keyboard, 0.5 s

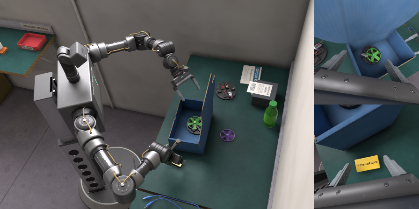R -107 1611 913, 23 90 37, 86 0 -52, 90. L -2 1479 1245, 46 67 -58, -78 0 -63, 106. Base. Camera 1664, -10 78 62, 99 13 0

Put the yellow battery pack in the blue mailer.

R> a1 f29 w1 i1
